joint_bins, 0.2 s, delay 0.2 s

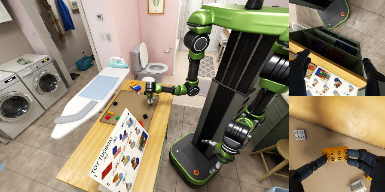R joints 22 -11 120 -43 -106 -100, 328 -398 69, 0 -1 -100, 43 91 -1, 44, tips 0 -31 129, 12 30 131, -12 30 131. L joints 6 -16 142 -9 -101 -128, 360 212 164, 4 -40 -92, 56 77 -31, 126, tips 0 75 145, 12 -74 147, -12 -74 147. Torso joints 700. Base. Camera 787 325 880, -37 -66 -65, -84 54 -6

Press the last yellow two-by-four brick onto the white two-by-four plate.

152 145 110 127 125 134 58 128 129 127 128 127 127 128 127 127 128 128 128 128 128 128 255 128 128 128 128 128 128 128 128 128 128 128 128 128
